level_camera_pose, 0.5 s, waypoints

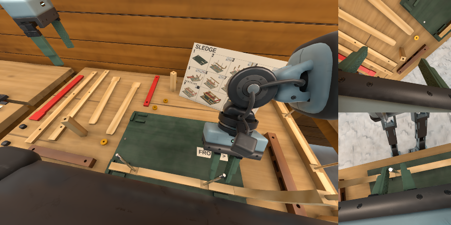R 122 310 51, -11 82 -56, -98 0 19, 25. L -326 162 365, 0 100 -1, 25 -1 -97, 110. Base. Head 10 52. Camera 514, 0 79 61, 100 0 0
R531578263489582444402500519025 L418540341500600499525499403110 B500500500 E500500

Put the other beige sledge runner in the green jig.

R543566268498584445400500504033
